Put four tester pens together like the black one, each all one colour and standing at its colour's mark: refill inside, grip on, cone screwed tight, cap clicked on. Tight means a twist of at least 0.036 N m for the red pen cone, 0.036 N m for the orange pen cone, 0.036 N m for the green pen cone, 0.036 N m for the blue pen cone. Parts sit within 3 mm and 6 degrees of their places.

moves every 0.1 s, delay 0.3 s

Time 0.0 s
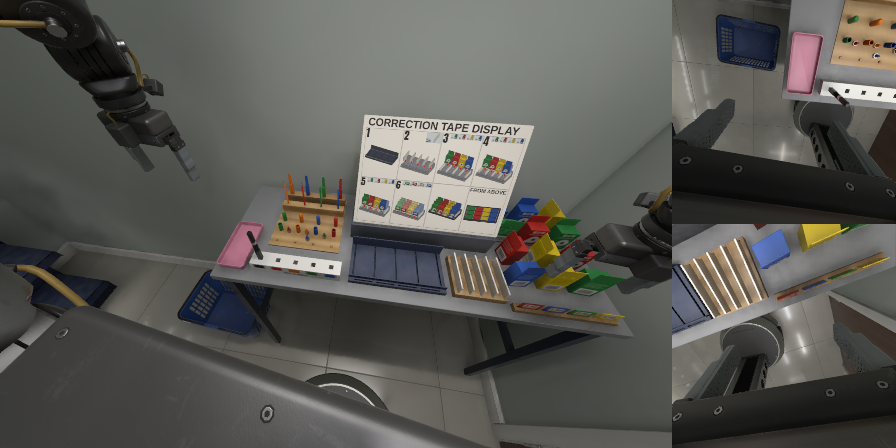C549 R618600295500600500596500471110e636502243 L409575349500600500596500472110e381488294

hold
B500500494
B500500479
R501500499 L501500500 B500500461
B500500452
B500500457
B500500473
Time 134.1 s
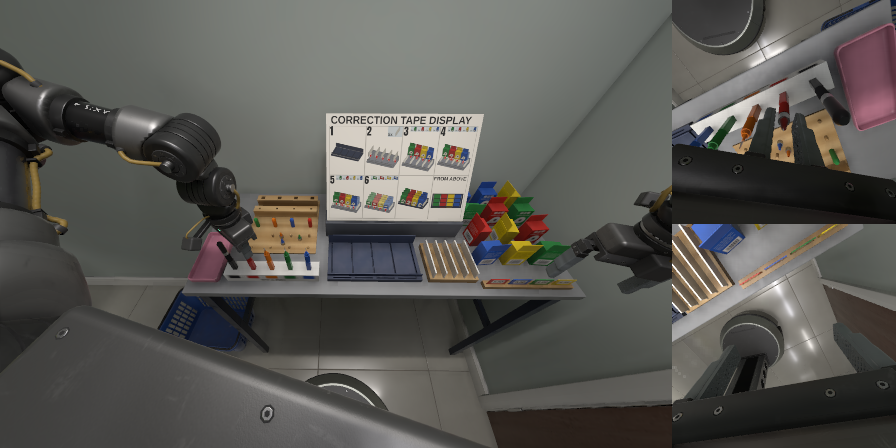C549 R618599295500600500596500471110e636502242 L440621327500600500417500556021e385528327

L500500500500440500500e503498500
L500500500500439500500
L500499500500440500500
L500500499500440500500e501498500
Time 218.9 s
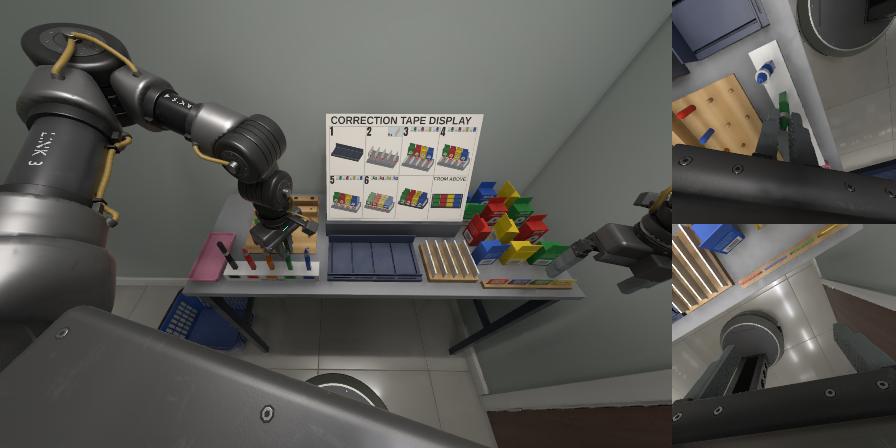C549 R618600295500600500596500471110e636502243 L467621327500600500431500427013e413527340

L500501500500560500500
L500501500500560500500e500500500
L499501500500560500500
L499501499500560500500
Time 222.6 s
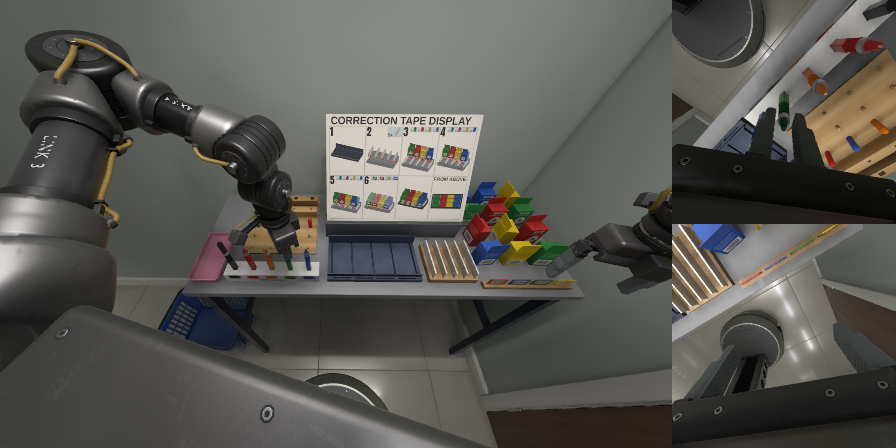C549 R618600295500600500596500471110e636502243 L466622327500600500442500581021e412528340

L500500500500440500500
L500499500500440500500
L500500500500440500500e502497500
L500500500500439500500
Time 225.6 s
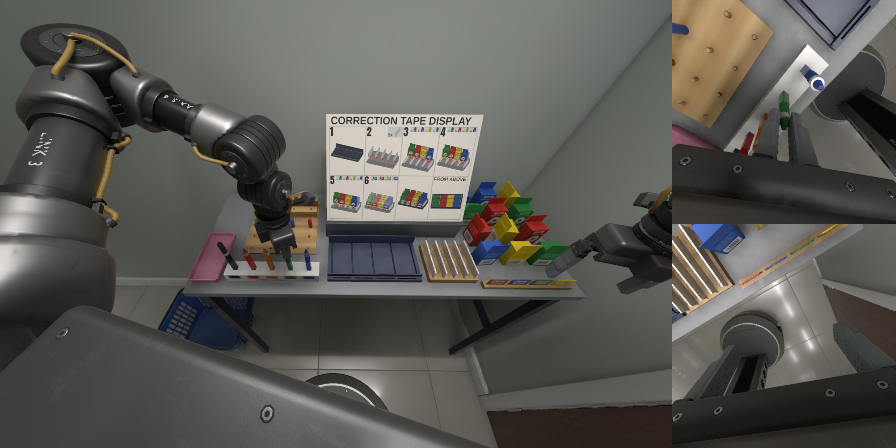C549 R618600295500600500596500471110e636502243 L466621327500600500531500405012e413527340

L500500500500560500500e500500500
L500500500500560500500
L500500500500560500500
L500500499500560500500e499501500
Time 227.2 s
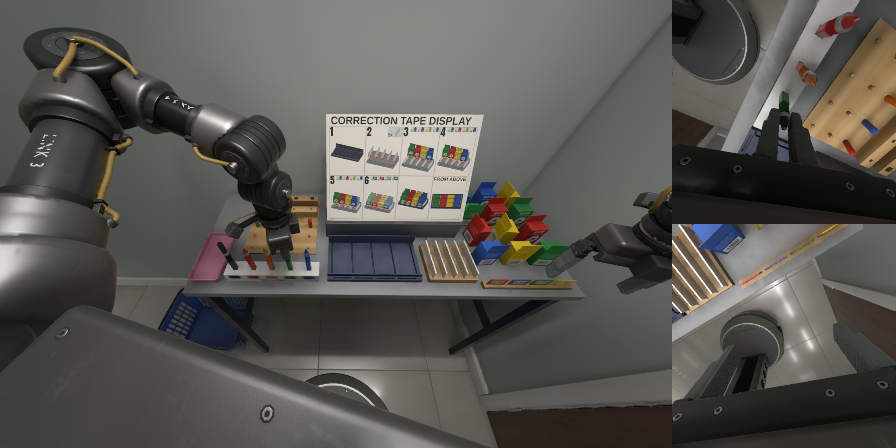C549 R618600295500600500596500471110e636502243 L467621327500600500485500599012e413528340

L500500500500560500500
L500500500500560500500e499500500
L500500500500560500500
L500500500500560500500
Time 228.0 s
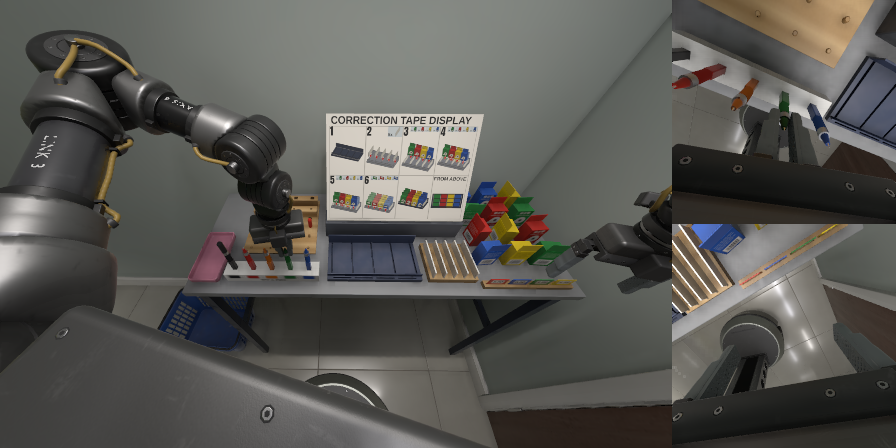C549 R618600295500600500596500471110e636502243 L467621327500600500600500507012e413529340

hold
hold
hold
hold
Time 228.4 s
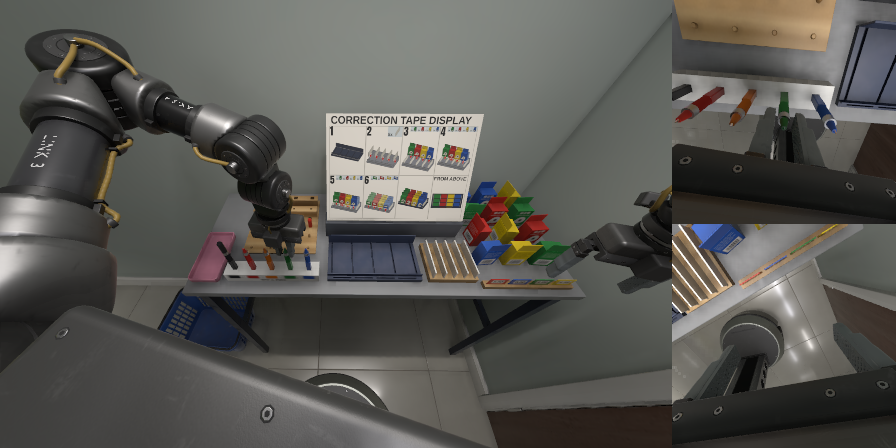C549 R618599295500600500596500471110e636502243 L467621327500600500599500483021e413528340

hold
L500499500500477500500
L500499500500454500500
L500500500500441500500e499498500
L500500500500441500500
L500500500500440500500
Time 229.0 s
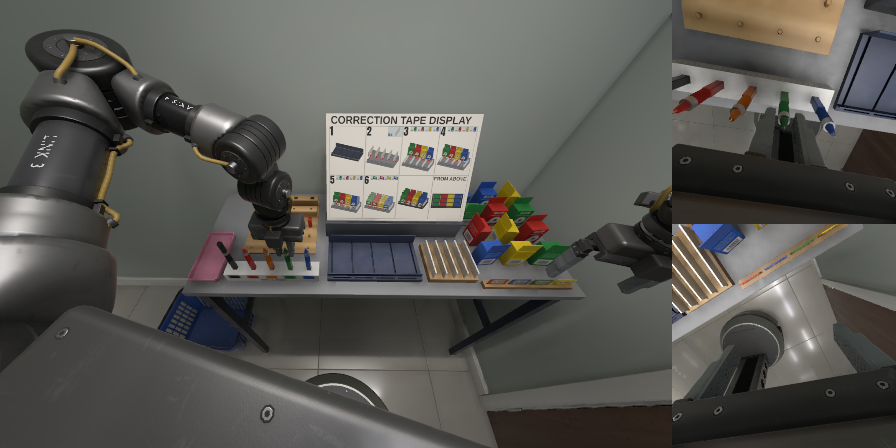C549 R618599295500600500596500471110e636501243 L467621327500600500600500502021e412529340

L500500500500439500500e499499500
L499500500500439500500
L500499500500440500500
L500500500500440500500e500498500
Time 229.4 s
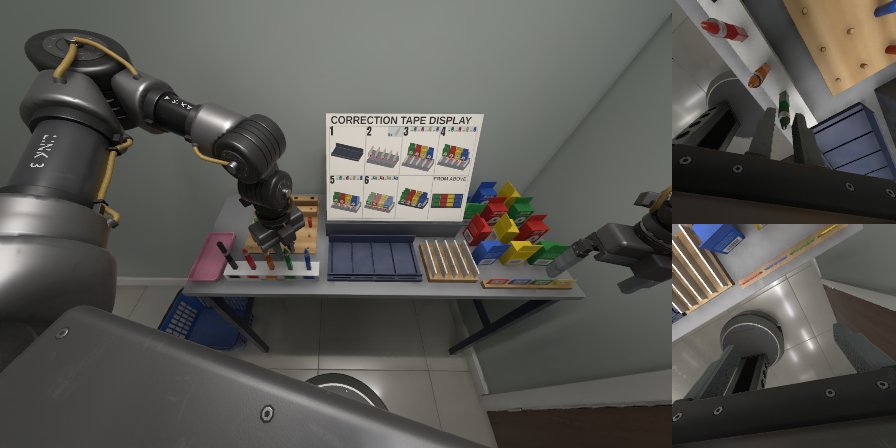C549 R618600295500600500596500471110e636502243 L467621327500600500567500575021e413528340

L500500500500440500500
L500500500500440500500
L500500500500440500500
L500500500500441500500e501498499
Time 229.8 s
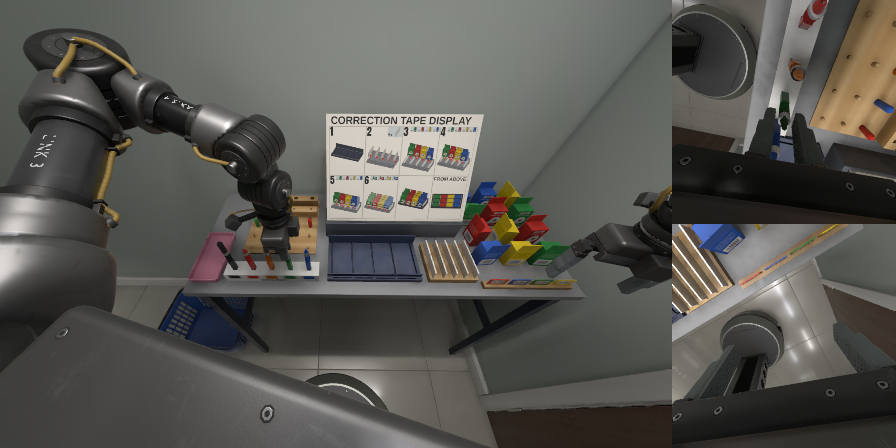C549 R618600295500600500596500471110e636502243 L467622327500600500490500599021e412528340

L500500500500440500500
L500499499500440500500
L500499499500440500500
L499500500500440501500e502497500
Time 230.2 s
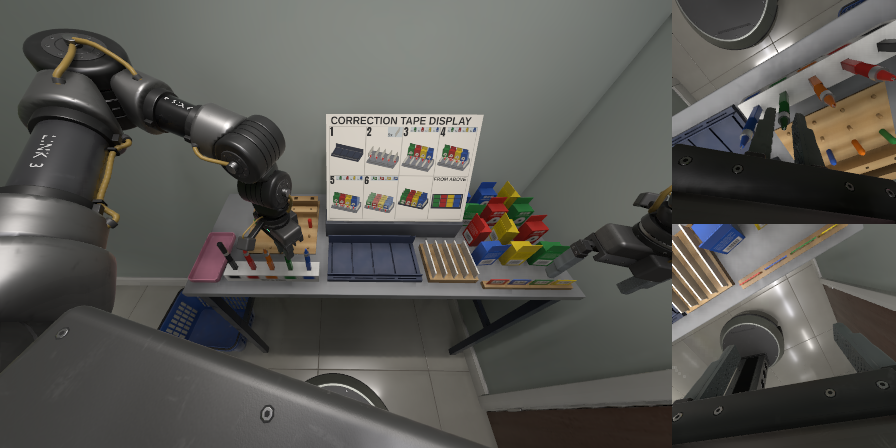C549 R618600295500600500596500471110e636502243 L467621327500600500420500560021e412528340

L499500500500439501500
L500500500500439500500
L501500500500440500500e500499500
L500500500500440500500
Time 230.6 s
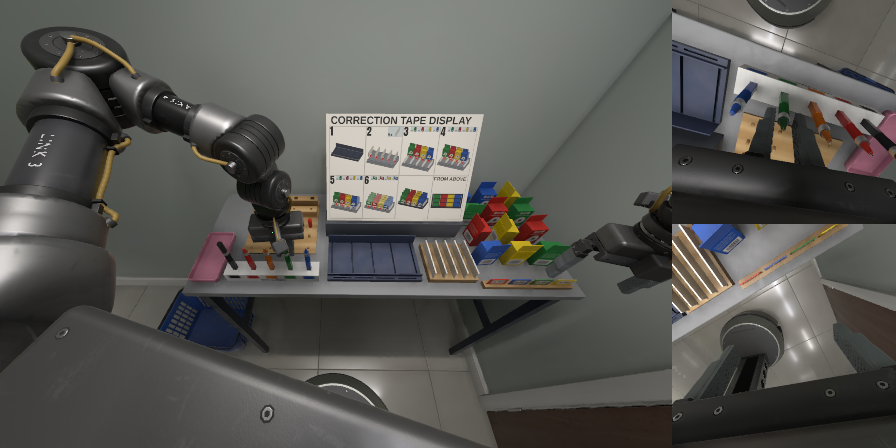C549 R618600295500600500596500471110e636502243 L466621327500600500402500482021e412528340

L500499500500440500500
L500500500500440500500e500498500
L500500500500440500500
L500500500500440500500
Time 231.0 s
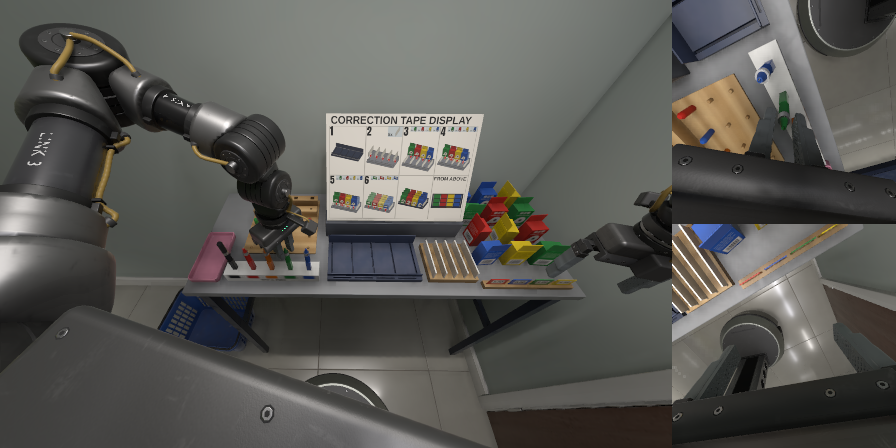C549 R618600295500600500596500471110e636502242 L466621327500600500447500415021e413527340

L500500500500440500500
L500500500500440500500e500498500
L500500500500443500500
L500499500500463500500
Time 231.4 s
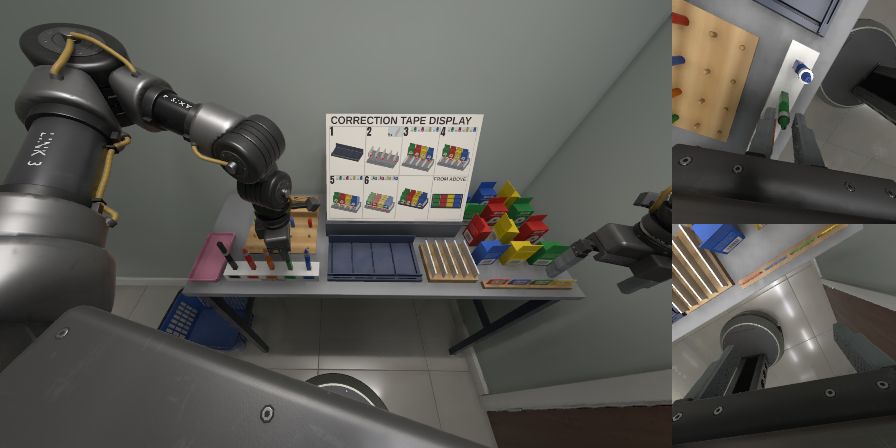C549 R618600295500600500596500471110e636502243 L466621327500600500526500404021e413527340

L500500499500484500500
hold
L500500500500500500479
hold
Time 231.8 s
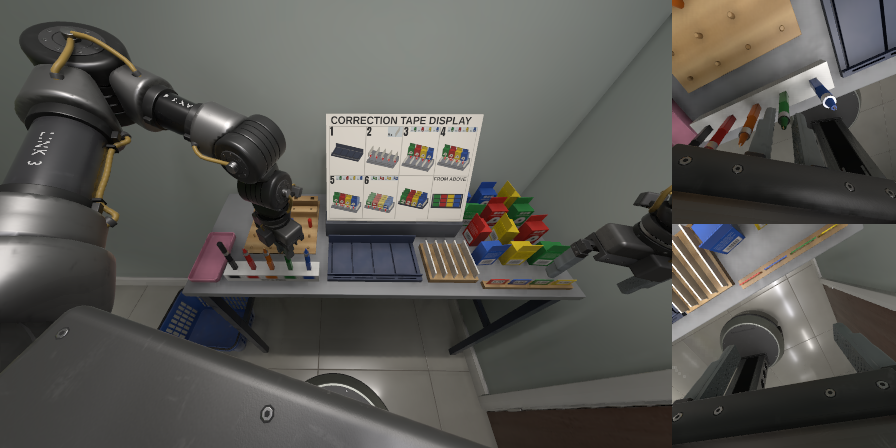C549 R618600295500600500596500471110e636502243 L466621327500600500578500438021e413527340

hold
hold
hold
hold
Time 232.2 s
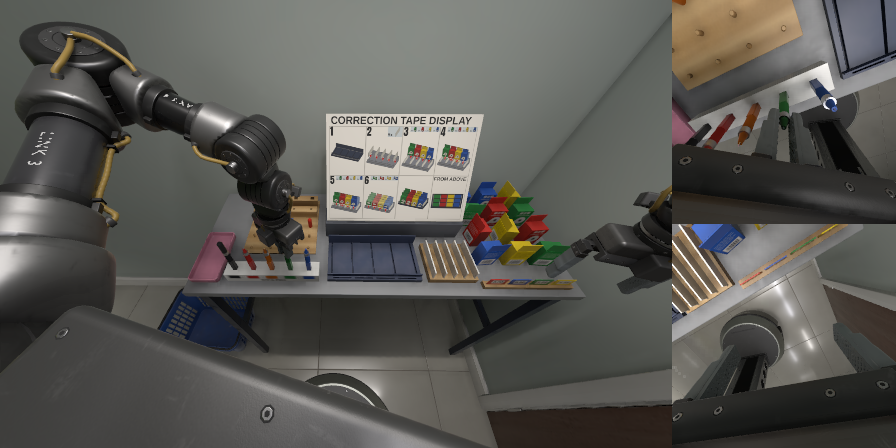C549 R618600295500600500596500471110e636502243 L467621327500600500579500439013e413527340

L500500500500523500500
L500500500500546500500e499499500
L500500499500559500500
L500500499500559500500
L500500500500560500500e499500500
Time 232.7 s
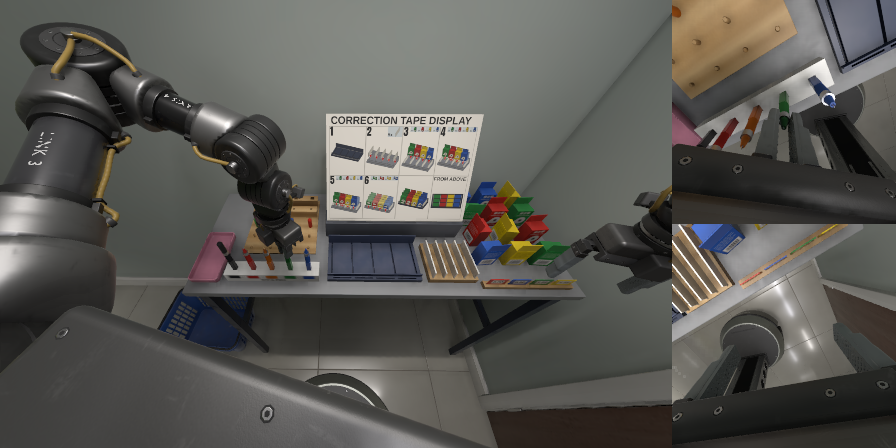C549 R618600295500600500596500471110e636502243 L467621327500600500566500425013e413527340

L500500500499560500500
L500500500500560500500
L500500499500560500500
L500500499500560500500e500499500
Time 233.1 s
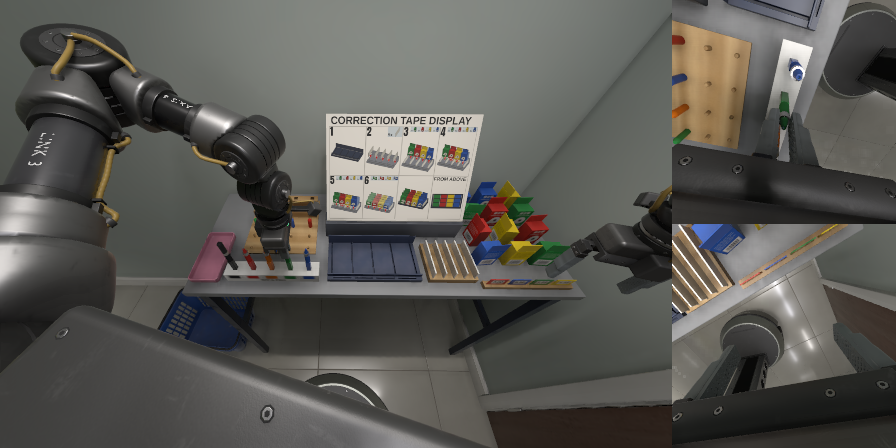C549 R618600295500600500596500471110e636502243 L467621327500600500490500401013e413527340

L500500500500560500500
L499500500500561500500
L499500500500560500500e501500499
L499500500500560500500
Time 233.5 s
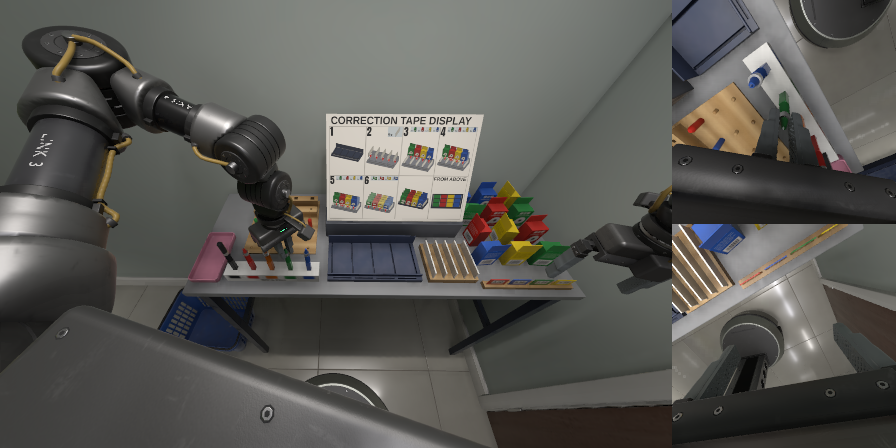C549 R618600295500600500596500471110e636502243 L467621327500600500420500440013e413528340

L500500500500560500500
L500500500500560500500
L500500500500561500500e501499500
L500500500500560500500
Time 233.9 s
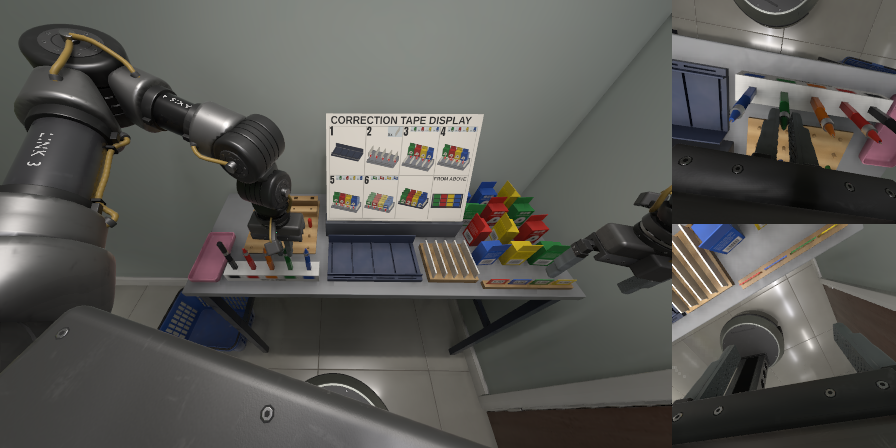C549 R618600295500600500596500471110e636502243 L466621327500600500402500518013e412527340

L500500500500560500500
L500500500500560500500
L500500500500560500500e501499500
L500500500500560500500
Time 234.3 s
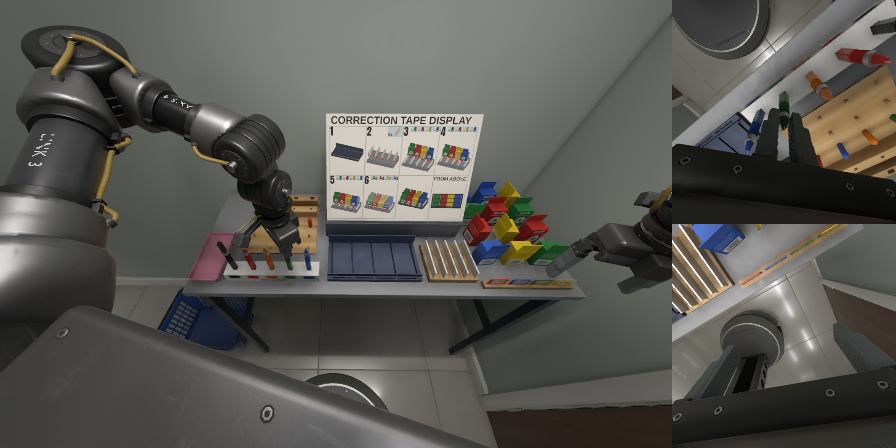C549 R618600295500600500596500471110e636502243 L467621327500600500447500585013e412528340

L500500500500560500500
L500500500500560500500
L500500500500561499500e500500499
L500500500500561499500
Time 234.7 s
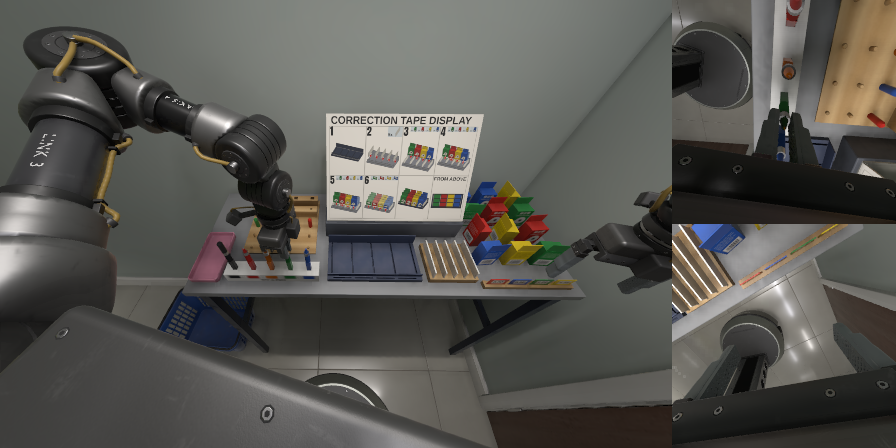C549 R618600295500600500596500471110e636502243 L467621327500600500526500596013e413528340

L500500500500560500500
L500500500500560500500
L500500500500557500510e500500500
L500500500500537500508
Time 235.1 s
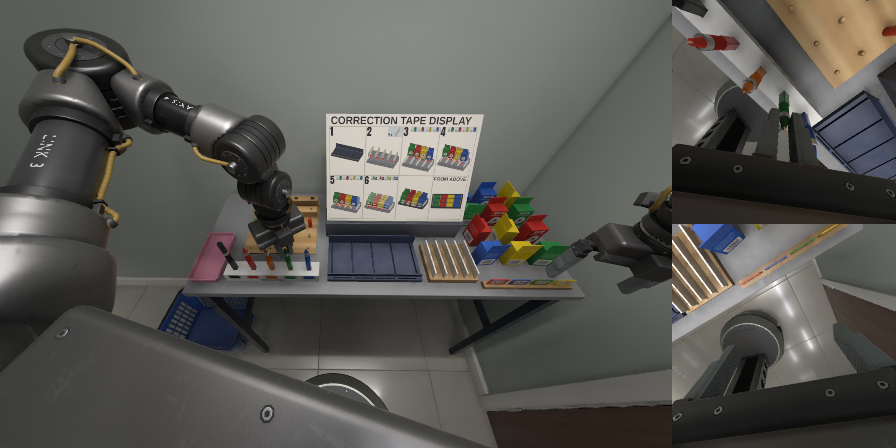C549 R618600295500600500596500471110e636502243 L467621327500600500589500546013e412528340

L500500499500516500500
hold
hold
hold
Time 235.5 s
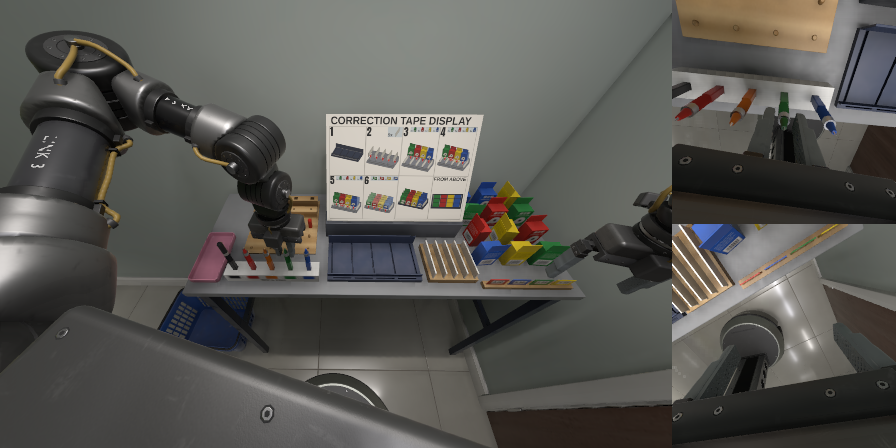C549 R618600295500600500596500471110e636502243 L467622327500600500599500484023e412529340

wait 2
L500500500500479500500
L500500500500458500500
L500500500500446500500e499498500
L500500500500445500500
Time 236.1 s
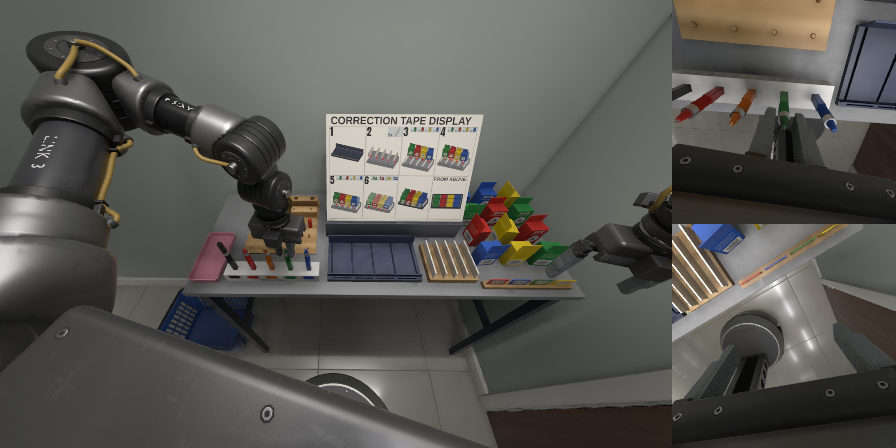C549 R618600295500600500596500471110e636502243 L467622327500600500599500483021e412529340

L500499500500445500500
L500500500500445500500
L499500500500445500500e500498499
L499500500500445500500
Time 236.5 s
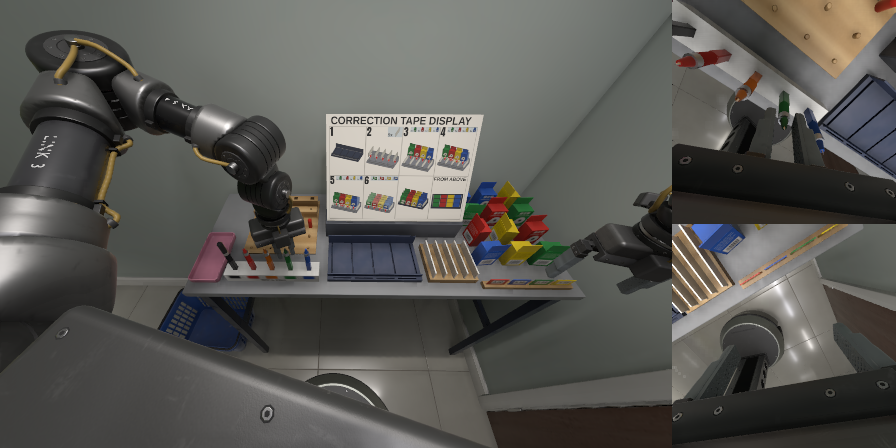C549 R618600295500600500596500471110e636502243 L467622327500600500589500545021e412529340

L500499500500445500500
L500500500500445500500
L500500500500444500500e500499500
L500500500500445500500
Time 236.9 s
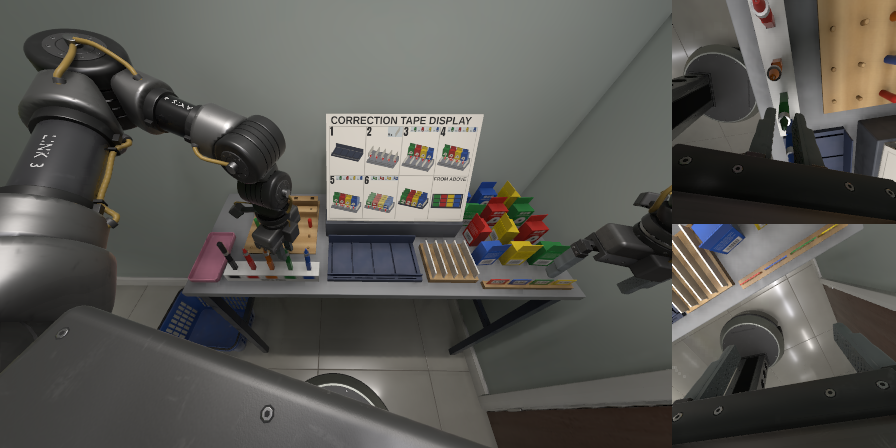C549 R618600295500600500596500471110e636502242 L466621327500600500533500594021e412528340

L500500500500445500500
L500500500500445500500e502498499
L500500500500444500500
L500500500500448500500
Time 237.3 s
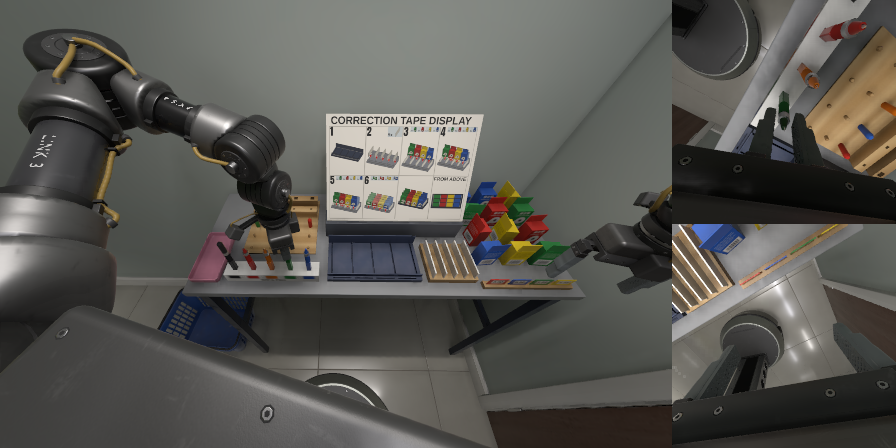C549 R618600295500600500596500471110e636502243 L466621327500600500460500591021e412528340

L500500499500466500500
hold
hold
L500500500500500500479
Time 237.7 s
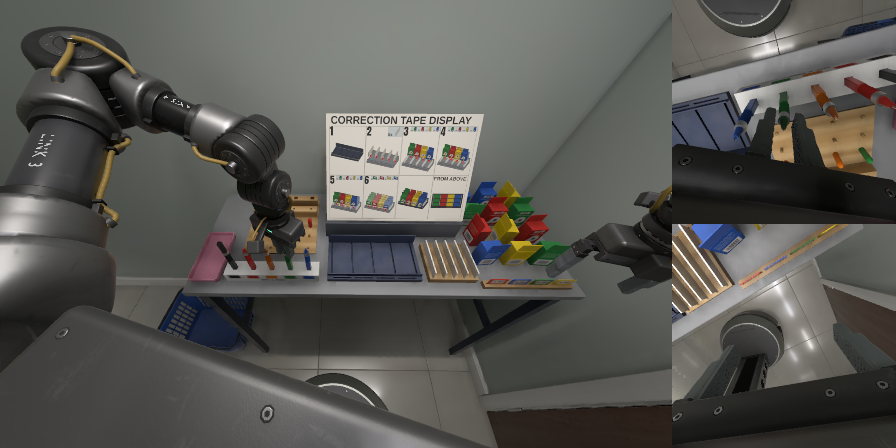C549 R618600295500600500596500471110e636502243 L466621327500600500408500539021e412528340

hold
hold
hold
hold
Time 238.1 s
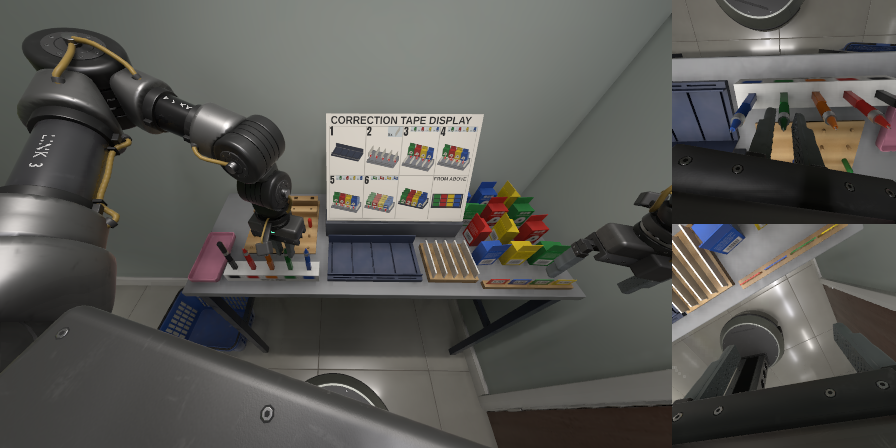C549 R618600295500600500596500471110e636502242 L466621327500600500404500528021e412528340

hold
L500500500500521500500
L500500500500543500500e502498500
L500500500500555500500
L500500500500555500500
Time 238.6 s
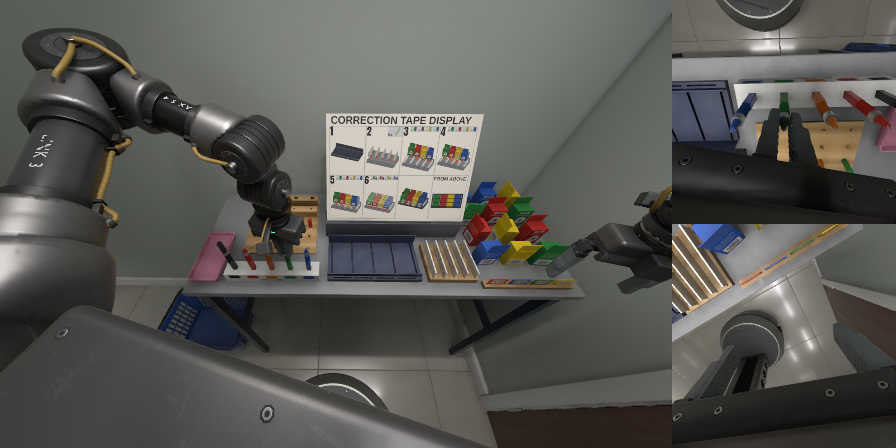C549 R618600295500600500596500471110e636502242 L467621327500600500404500527012e412528340

L500500500500556500500
L500500500500556500500e500499500
L500500500500556500500
L500499500500555500500
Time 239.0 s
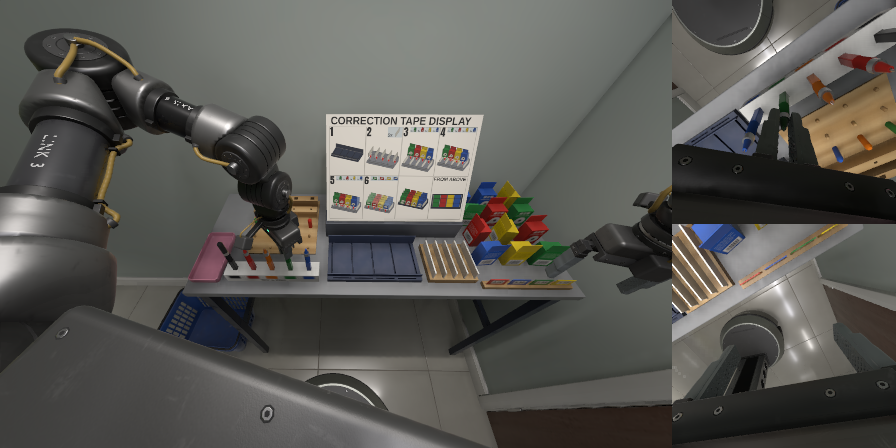C549 R618600295500600500596500471110e636502243 L466622327500600500440500580012e412528340

L500500500500555500500
L500500500500555499500e499499499
L500500500500556499500
L500500500500554500500
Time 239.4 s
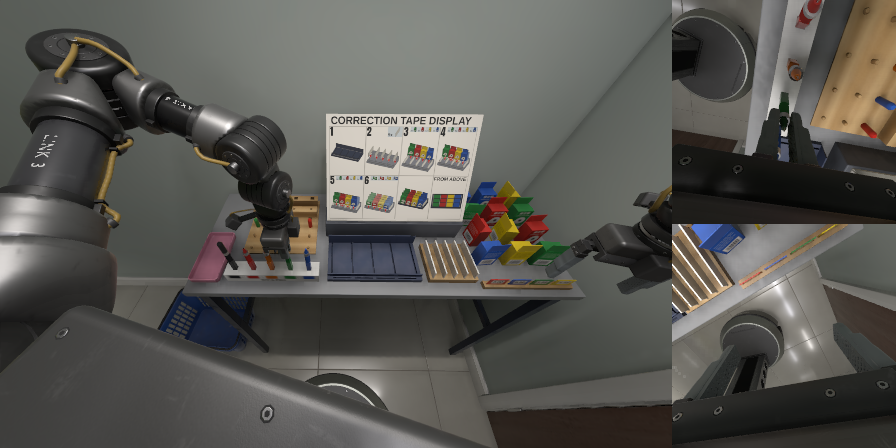C549 R618600295500600500596500471110e636502243 L467622327499600500513500599012e413528340

L500500500500540500500
L500500500500526500500
L500500499500518500500
L500500499500515500500
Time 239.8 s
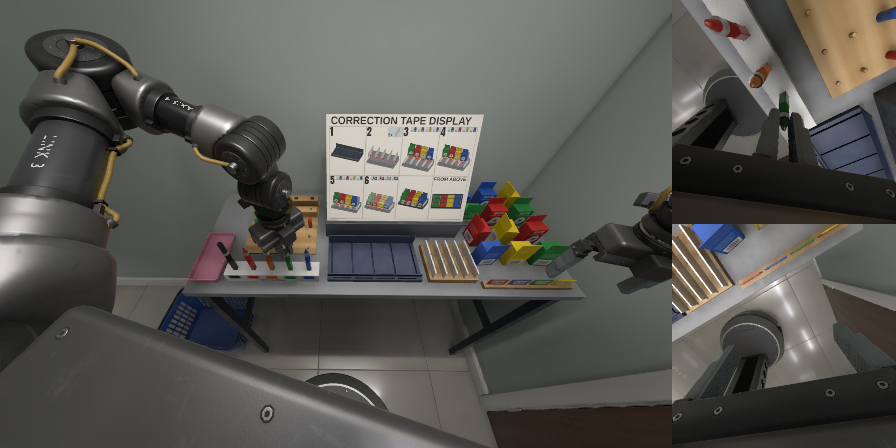C549 R618600295500600500596500471110e636502243 L467622327500600500577500563012e413529340

L500500499500509500500
hold
hold
hold
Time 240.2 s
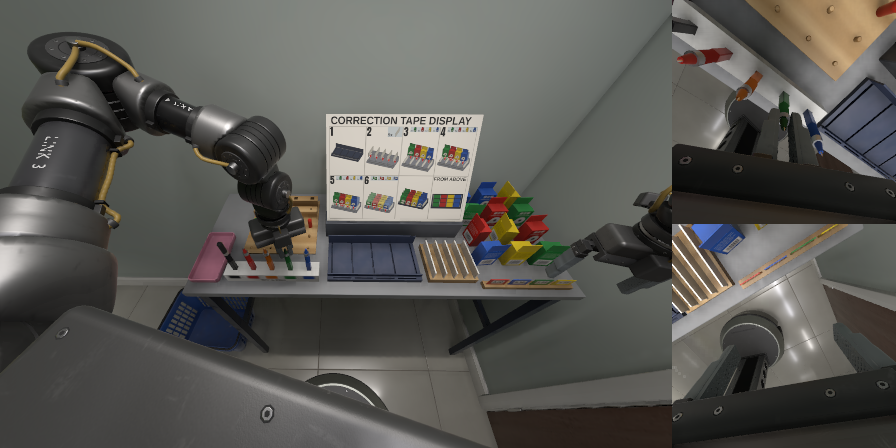C549 R618600295500600500596500471110e636502243 L466622327500600500593500538012e412529340

hold
hold
hold
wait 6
L500499500500501500513
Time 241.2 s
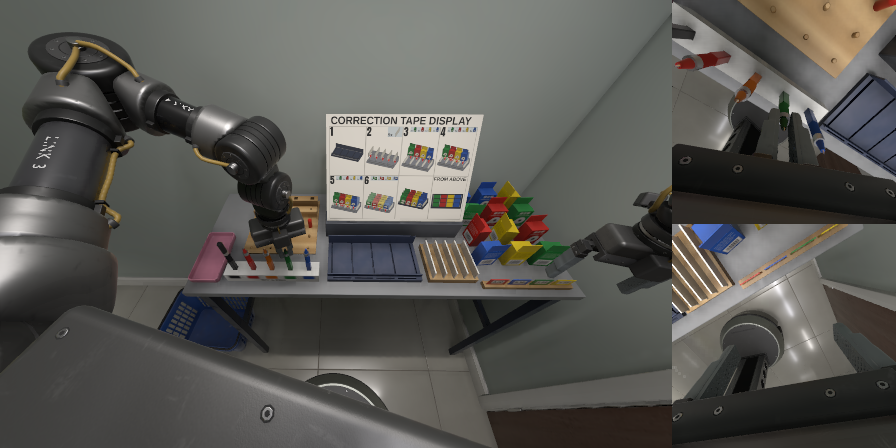C549 R618600295500600500596500471110e636502243 L466622327500600500594500535012e412529340

hold
hold
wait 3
L499496501500491500500
L498492502500481500500e495491497
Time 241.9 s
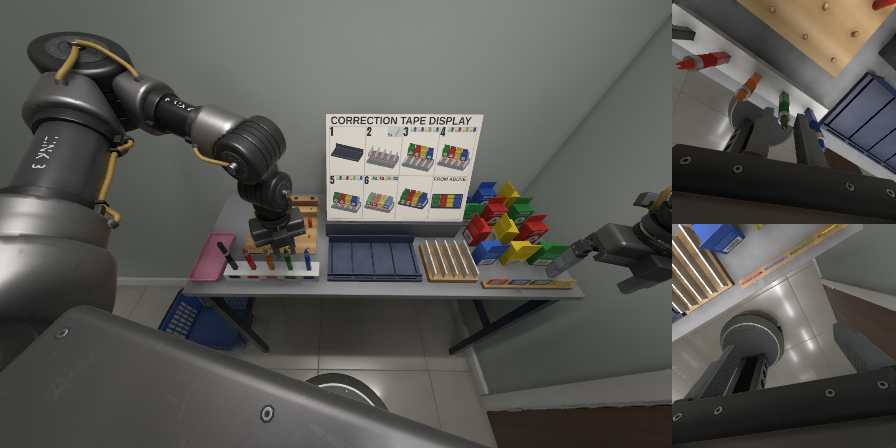C549 R618600295500600500596500471110e636502243 L466621327500600500594500534025e412529340

L494486508500464500500e489489494
L489484514500451500500e485482490
L485485519500443500500e481480488
L482489522500440500500e480486488
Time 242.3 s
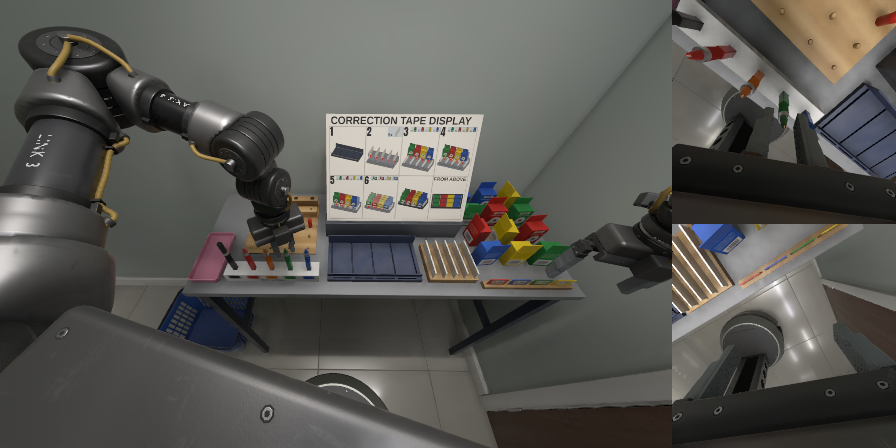C549 R618600295500600500596500471110e636502243 L466619328500600500587500550025e412528339

L481493524500438500500e479497491
L481496525500438500500e480503493
L481498525500439500500e482504494
L480500525500438500500e484505494
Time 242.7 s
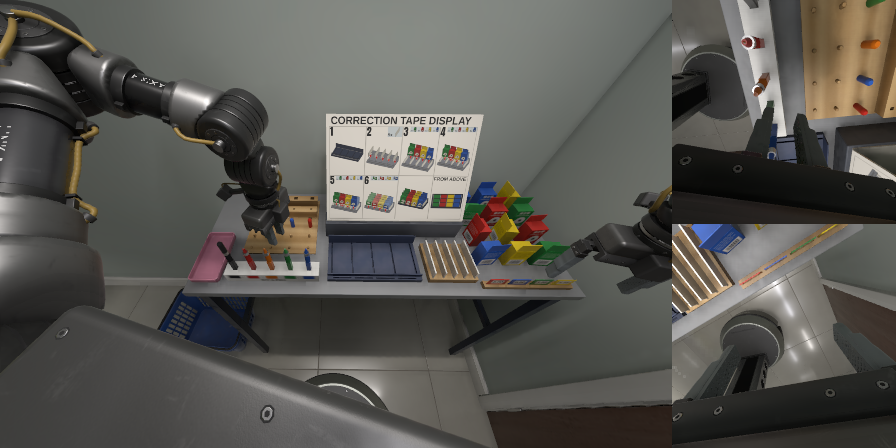C549 R618600295500600500596500471110e636502243 L460614336500600500526500597025e405521335

L481501525501438500500e486506495
L481503525501438500500e488508496
L481505524500439500500e491510498
L481506524500439500500e490510498
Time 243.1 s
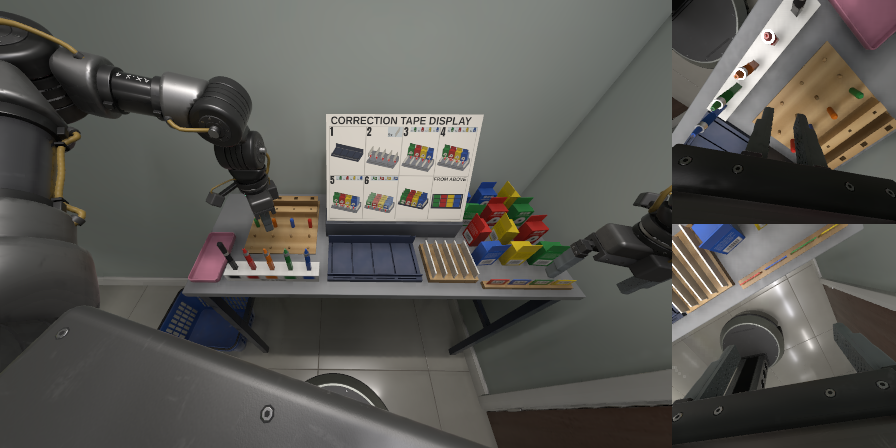C549 R618600295500600500596500471110e636502243 L452613346500600499444501583025e398523333

L481508524500439501500e492509499
L481509524500438501500e496503499
L482511523500438500500e498504500
L483512523501438500500e498508501
